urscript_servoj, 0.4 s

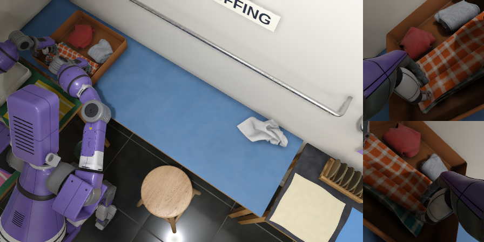R joints 139 -19 -96 56 73 -79 76, 574 225 819, -11 -1 -99, 99 3 -11, 15, tips 15 32 125, 21 62 126, 4 62 125, -12 63 122. L joints 124 73 -76 87 83 -68 9, 589 419 820, -11 1 -99, -99 9 11, 15, tips 15 -31 124, 21 -61 125, 4 -62 125, -12 -63 122. Torso joints 217. Base. Camera 156 -570 2126, 31 16 -93, 49 -87 1
servoj([2.4187, -0.3371, -1.6751, 0.9752, 1.2717, -1.3830, 1.3287]) # right
rq_move(214) # right
set_thumb([0.015, 0.032, 0.125]) # right
set_index([0.021, 0.062, 0.126]) # right
set_middle([0.004, 0.062, 0.125]) # right
set_ring([-0.012, 0.063, 0.122]) # right
servoj([2.1646, 1.2729, -1.3346, 1.5266, 1.4509, -1.1938, 0.1652]) # left
rq_move(215) # left
set_thumb([0.015, -0.031, 0.124]) # left
set_index([0.021, -0.061, 0.125]) # left
set_middle([0.004, -0.062, 0.125]) # left
set_ring([-0.012, -0.063, 0.122]) # left
set_torso([0.217])
set_base([0.000, 0.000, 0.0000])

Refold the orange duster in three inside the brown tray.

servoj([2.3965, -0.3281, -1.6338, 1.0021, 1.2253, -1.4160, 1.3384]) # right
rq_move(255) # right
set_thumb([0.015, 0.040, 0.125]) # right
set_index([0.021, 0.054, 0.126]) # right
set_middle([0.004, 0.054, 0.125]) # right
set_ring([-0.012, 0.055, 0.122]) # right
servoj([2.1607, 1.2927, -1.3333, 1.5510, 1.4524, -1.1915, 0.1712]) # left
rq_move(252) # left
set_thumb([0.015, -0.038, 0.124]) # left
set_index([0.021, -0.053, 0.125]) # left
set_middle([0.004, -0.053, 0.125]) # left
set_ring([-0.012, -0.055, 0.122]) # left
